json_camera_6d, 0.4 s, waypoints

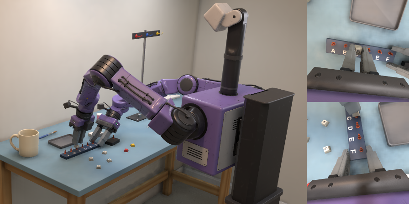R -250 175 1913, -49 80 -34, -79 -24 56, 40. L -319 162 1823, -28 86 43, 61 -19 77, 17. Camera 768, 8 -95 -29
{"right": {"position": [-0.250, 0.175, 1.913], "rotation": [-0.371, -0.542, -0.754, -0.791, -0.241, 0.563], "gripper": 0.040}, "left": {"position": [-0.319, 0.162, 1.823], "rotation": [-0.747, -0.474, 0.467, 0.605, -0.193, 0.772], "gripper": 0.017}}

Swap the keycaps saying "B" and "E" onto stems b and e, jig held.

{"right": {"position": [-0.251, 0.178, 1.914], "rotation": [-0.373, -0.539, -0.755, -0.790, -0.241, 0.563], "gripper": 0.030}, "left": {"position": [-0.340, 0.180, 1.802], "rotation": [-0.748, -0.471, 0.468, 0.605, -0.192, 0.773], "gripper": 0.000}}
